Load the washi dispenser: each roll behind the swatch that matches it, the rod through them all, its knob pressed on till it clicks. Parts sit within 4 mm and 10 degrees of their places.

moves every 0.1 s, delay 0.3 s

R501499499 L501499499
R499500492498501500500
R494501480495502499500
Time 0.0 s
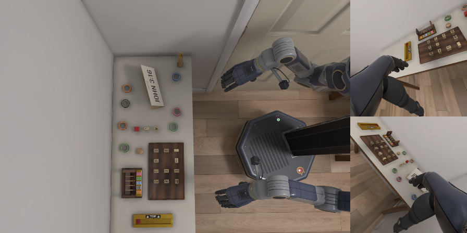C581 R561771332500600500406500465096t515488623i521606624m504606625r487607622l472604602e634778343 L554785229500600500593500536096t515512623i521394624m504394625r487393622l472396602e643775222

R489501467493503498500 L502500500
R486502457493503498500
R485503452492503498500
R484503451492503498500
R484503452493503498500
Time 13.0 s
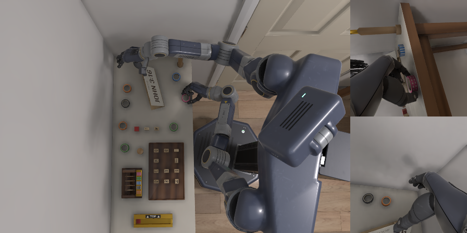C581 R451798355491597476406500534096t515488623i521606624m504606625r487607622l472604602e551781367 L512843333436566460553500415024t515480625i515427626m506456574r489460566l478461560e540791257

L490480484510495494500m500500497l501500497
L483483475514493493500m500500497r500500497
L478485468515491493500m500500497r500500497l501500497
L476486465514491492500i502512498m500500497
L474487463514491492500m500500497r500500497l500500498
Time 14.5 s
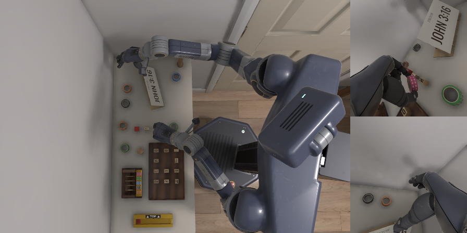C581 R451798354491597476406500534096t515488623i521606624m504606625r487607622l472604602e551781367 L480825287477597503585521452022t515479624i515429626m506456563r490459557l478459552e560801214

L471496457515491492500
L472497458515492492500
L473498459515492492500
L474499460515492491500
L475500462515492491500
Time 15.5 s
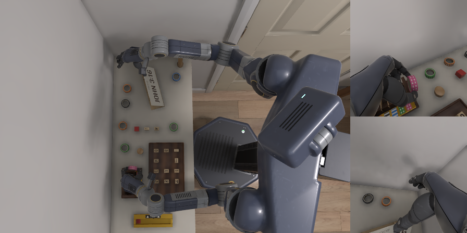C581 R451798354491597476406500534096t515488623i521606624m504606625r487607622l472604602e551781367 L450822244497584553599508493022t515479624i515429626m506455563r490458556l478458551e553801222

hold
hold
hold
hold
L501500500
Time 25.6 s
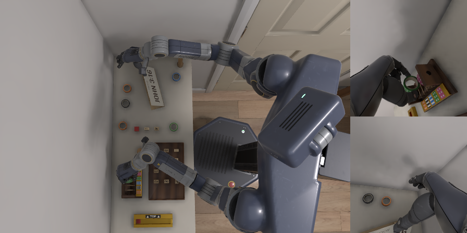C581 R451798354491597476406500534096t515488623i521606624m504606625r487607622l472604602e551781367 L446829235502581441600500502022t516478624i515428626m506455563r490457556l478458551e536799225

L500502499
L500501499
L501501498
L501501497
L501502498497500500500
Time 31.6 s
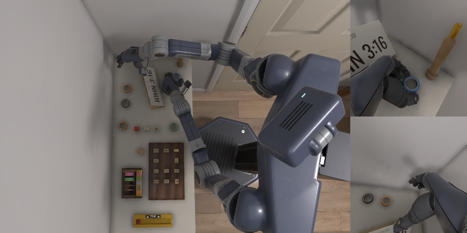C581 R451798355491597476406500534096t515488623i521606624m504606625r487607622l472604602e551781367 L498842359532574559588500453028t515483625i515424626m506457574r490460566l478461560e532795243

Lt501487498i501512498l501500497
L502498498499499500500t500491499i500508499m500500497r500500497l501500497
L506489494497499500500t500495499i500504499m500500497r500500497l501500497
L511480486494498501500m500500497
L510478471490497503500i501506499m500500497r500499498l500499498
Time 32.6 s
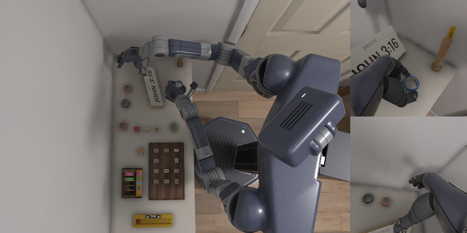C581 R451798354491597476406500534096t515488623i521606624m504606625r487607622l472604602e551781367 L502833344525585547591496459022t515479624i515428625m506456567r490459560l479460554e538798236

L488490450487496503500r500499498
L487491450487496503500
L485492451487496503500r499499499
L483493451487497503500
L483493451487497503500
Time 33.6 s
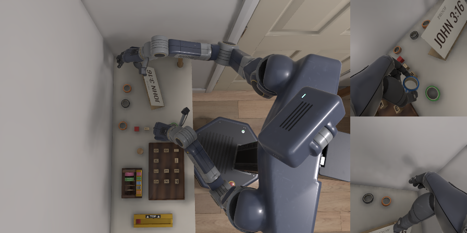C581 R451798354491597476406500534096t515488623i521606624m504606625r487607622l472604602e551781367 L486824289510599504597491477022t515479624i515428625m507455563r489458556l478458551e549801222

L479496454488496503500t500492499i501507499
L477497455488496503500t500494499i501506499
L476497456487496503500t500492499i501508499
L475498456486496503500i501509498
L473499457486496503500t501490498i501510498
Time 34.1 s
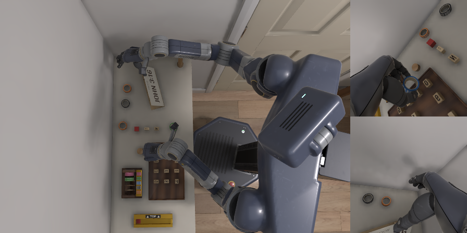C581 R451798354491597476406500534096t515488623i521606624m504606625r487607622l472604602e551781367 L474822263505598482599492487022t515479624i515428625m507455563r489458556l478458551e551801221

L471500458486496504500t501488498i501511498
L469502461486495504500
L467505467485495504500
L469507479487496504500t501489498
L474508491489497504500
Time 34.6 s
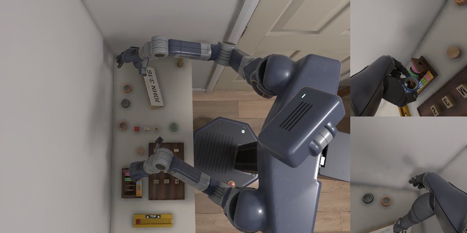C581 R451798354491597476406500534096t515488623i521606624m504606625r487607622l472604602e551781367 L459821238503590457600495496022t515479624i515428625m507455563r489458556l478458551e547801223

L485505497
hold
Lt501491498i501510498m500499499
Lt501495499i501506499
Lt501496499i501505499m500500501r500500501l500500501
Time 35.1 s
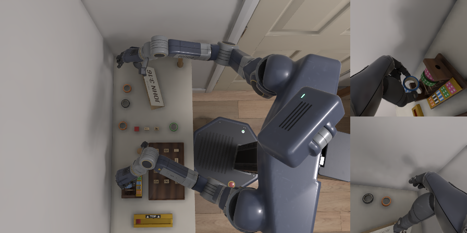C581 R450798354491597476406500534096t515488623i521606624m504606625r487607622l472604602e551781367 L446824230502581441600500503022t515478624i515428625m507455563r489458556l478458551e539800226

L500500500t500495499m500501503r500500502
L500504500l501501502
L500511500m500501502r500501502
L501516500
L501517500
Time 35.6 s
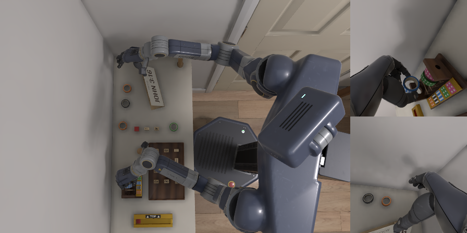C581 R451798354491597476406500534096t515488623i521606624m504606625r487607622l472604602e551781367 L446824230501581442600500502023t515479624i515428625m506455564r490458557l478458552e539800226

L501513500
L501508500
L501505500
hold
L501501499
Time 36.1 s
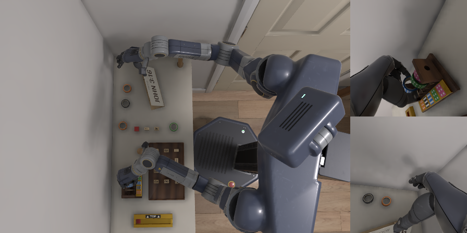C581 R451798354491597476406500534096t515488623i521606624m504606625r487607622l472604602e551781367 L446832230501581441600500503022t515479624i515428625m506456566r490459559l479460553e540800225

L501501497
L501502497498500500500
L500503500494500500500
L500504504489500500500
L501505505485500499500
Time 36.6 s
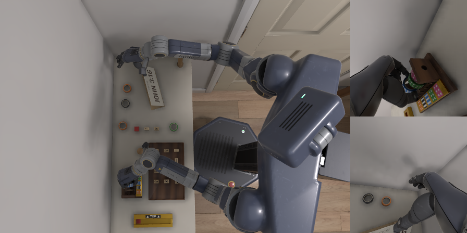C581 R451798354491597476406500534096t515488623i521606624m504606625r487607622l472604602e551781367 L446834230501581441600500502022t515479624i515428625m506456566r490459559l479460553e541800225

L501504504487500500500t500497500i500502500
L500502503t501500500i500501500
L501500501499500500500t500502500i500499500
Lt500503500i500497500
L501500499500500500500t500504500i500496500
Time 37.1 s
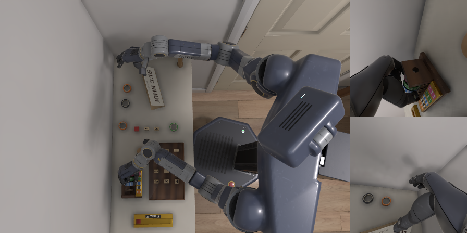C581 R451798354491597476406500534096t515488623i521606624m504606625r487607622l472604602e551781367 L445836231502567426600500502023t515480624i515427625m506456566r490459559l479460553e537799227

Lt500507500i500492500m500500502r500500502l500500502
Li500493500m500500505r500501504l500500503
Lm500500506r500501505l500500503
Lm500500505r500501504
L501492499m500500503l500500502
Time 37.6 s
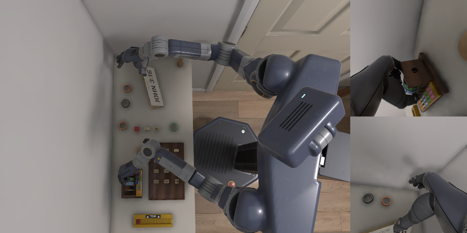C581 R451798354491597476406500534096t515488623i521606624m504606625r487607622l472604602e551781367 L446836231502567426600500503030t515485624i515423626m506456566r490459560l479460554e537799227

L501479499m500500502r500500502
L501473501503500500500
L500475505508499501500
L500481512512497503500l501501501
L499487520515497503500
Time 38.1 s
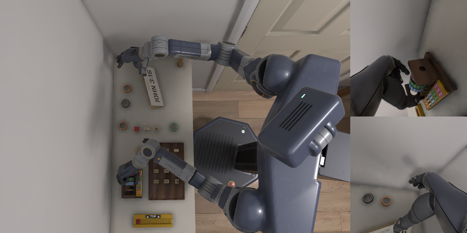C581 R451798354491597476406500534096t515488623i521606624m504606625r487607622l472604602e551781367 L446830232502568426600500502037t515489624i515418625m506456574r490460565l478460558e537799227

L498491526517497503500
L499494530518497504500l500501501
L499496533517497504500
L499498534517496503500
L499499535518497503500
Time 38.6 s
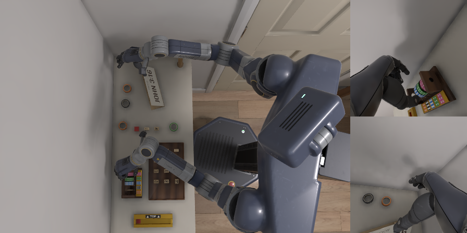C581 R451798354491597476406500534096t515488623i521606624m504606625r487607622l472604602e551781367 L445823243501585447600504508037t515489624i515418625m506456574r490460566l479461559e534799229

L498500536518497504500
L498501537517497504500
L498502538517497503500
L499503538518497503500
L499503538518497504500
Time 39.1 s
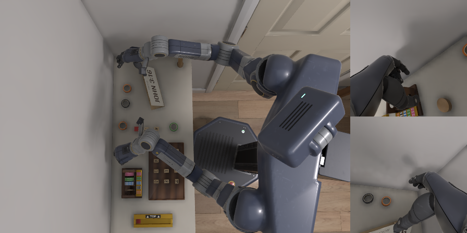C581 R451798354491597476406500534096t515488623i521606624m504606625r487607622l472604602e551781367 L443823264497597477598507516037t515489624i515418625m506456574r490460566l478461560e532797233

L498503538518497504500
L498505537518497504500
L499506537517497504500
L499507537517497504500
L499507536518497503500
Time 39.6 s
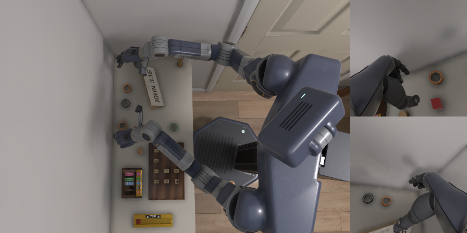C581 R451798354491597476406500534096t515488623i521606624m504606625r487607622l472604602e551781367 L441825287491599510597507524037t515489624i515418625m506456574r490460566l478461560e530796237

L498508535518497503500
L498509533518497504500
L499511532518497504500
L498512528517497504500
L498514522516497504500
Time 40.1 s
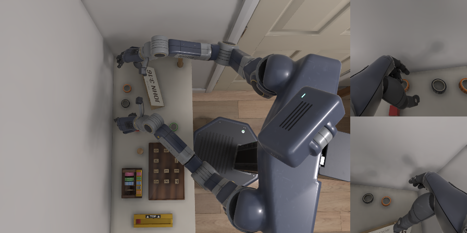C581 R451798354491597476406500534096t515488623i521606624m504606625r487607622l472604602e551781367 L440829308483590540595504532037t515489624i515418625m506456574r490460566l478461560e530795241

L499511513513498503500
L500505505
hold
hold
L501499498
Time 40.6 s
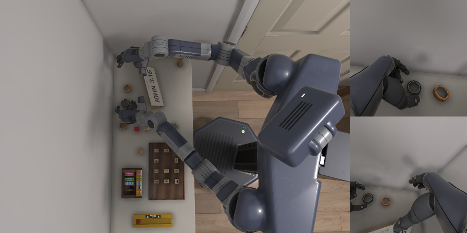C581 R451798355491597476406500534096t515488623i521606624m504606625r487607622l472604602e551781367 L438835322475575562593500537037t515489624i515418625m506456574r490460566l478461560e531794243

L500504500
L499511503
L498515504
L498514504
L499509503t500492500i500508500
Lt500488500i500512500
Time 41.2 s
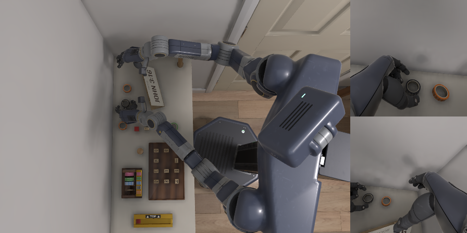C581 R451798354491597476406500534096t515488623i521606624m504606625r487607622l472604602e551781367 L438838323475575562593500537037t515489624i515418625m506456574r490460566l478461560e530794244

L501500499t500499500i500502500
Lt500495499i500505499m500500499r500500499l501499499
Lt500490498i501509498m500500497r500500497l501500497
Lt500487498i501512498l501500497
Lt501489499m500500497r500500497l501500497
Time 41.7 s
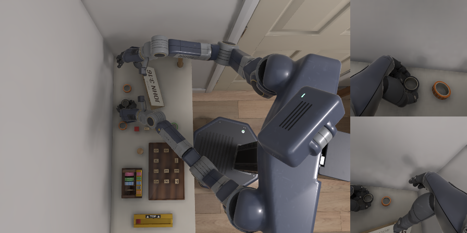C581 R451798355491597476406500534096t515488623i521606624m504606625r487607622l472604602e551781367 L437842324475575562593500537025t515481624i515426626m506456574r490460566l478461560e528793246

L500494497499500500500i501511498m500500497r500500497l501499497
L500483494496501499500m500500497
L501477486491502498500m500500497r500500497l500500498
L503479475486503497500m500500497r500499497l500500498
L504482465484504497500
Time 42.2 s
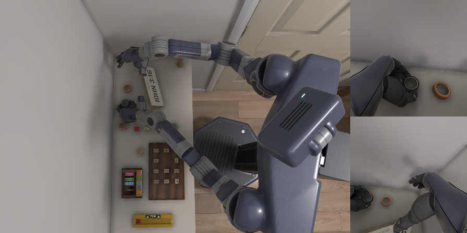C581 R451798355491597476406500534096t515488623i521606624m504606625r487607622l472604602e551781367 L437841324475575561593500537022t515478624i515428625m507456570r490460562l479461556e528793246

L504483459483504497500m500500497r500499497l500499498
L504486455482504496500
L503487453483504496500
L504488452483504497500t500489498m500499498r500499499l500499499
L504489451483503497500
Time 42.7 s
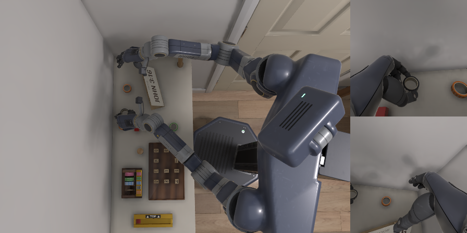C581 R451798355491597475406500534096t515488623i521606624m504606625r487607622l472604602e551781367 L438832311482588545595504532022t515479624i515428625m507456566r490459559l479460553e530795241

L504490450483503497500
L504491450483504496500r499499499
L504492450483504496500
L504493451483503497500
L505494451483503497500
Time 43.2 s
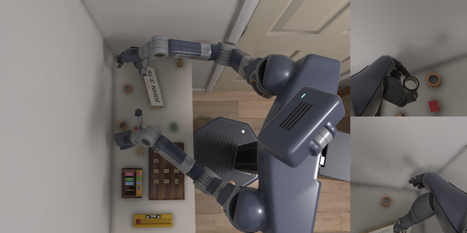C581 R451798354491597476406500534096t515488623i521606624m504606625r487607622l472604602e551781367 L441825282490599513597506523022t515479624i515428625m507455563r490458556l478459551e533797235

L505494451483504497500
L504496452482504497500
L504497453482503496500
L504499455483503496500
L504502458483504497500
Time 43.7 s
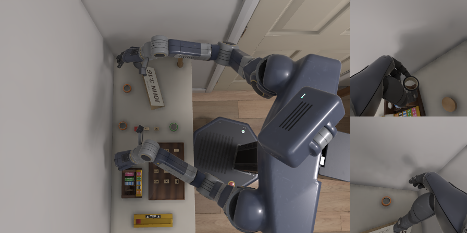C581 R451798354491597476406500534096t515488623i521606624m504606625r487607622l472604602e551781367 L443822254497598481599506513022t515479624i515428625m507455562r490458556l478459551e536799229

L504506464483504497500
L503509474484504497500
L502509484488503498500
L501504493494501499500
L501501498498500500500
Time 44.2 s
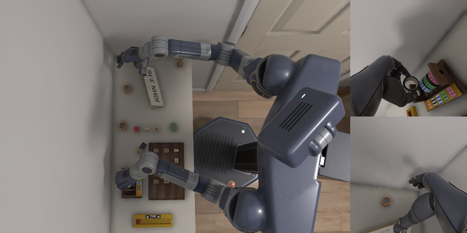C581 R451798354491597476406500534096t515488623i521606624m504606625r487607622l472604602e551781367 L445822229501587451600502505022t515479624i515428625m507455562r490458556l478459551e540800225

hold
hold
L501507500
L501515501
L501517501
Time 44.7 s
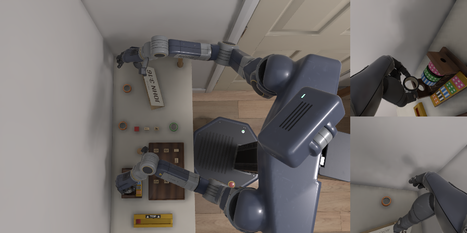C581 R451798354491597476406500534096t515488623i521606624m504606625r487607622l472604602e551781367 L446824225501581441600500502022t515479624i515428625m507455562r490458556l478459551e541800225

L501515501
L501511501
L501506501
L501503500
L501502499
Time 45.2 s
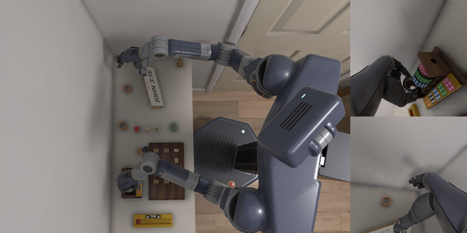C581 R451798354491597476406500534096t515488623i521606624m504606625r487607622l472604602e551781367 L446831225501581441600500502022t515479624i515428625m507455562r490458556l478459551e542800224

L501501497
L501501497
L500502499497500500500
L500504501492500500500
L501505505487500500500
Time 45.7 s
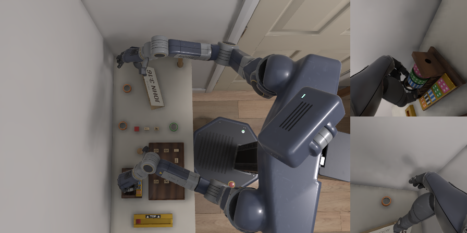C581 R451798354491597476406500534096t515488623i521606624m504606625r487607622l472604602e551781367 L446834225501581441600500502022t515479624i515428625m507455562r490458556l478459551e543801224

L501505506485500500500
L500503504490500500500
L500501501496500500500
L501500499
hold
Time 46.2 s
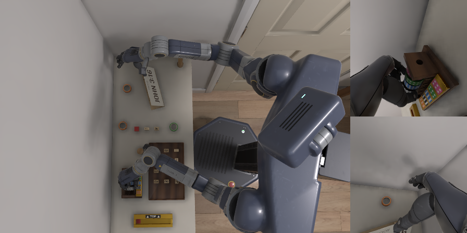C581 R451798354491597476406500534096t515488623i521606624m504606625r487607622l472604602e551781367 L446835226502572430600500502022t515479624i515428625m507455562r490458556l478459551e540800226

Lt501492499i501507499
L501500499t500497500i500502500
Lt500501500i500499500
Lt500502500i500498500
L501500499t500503500i500497500
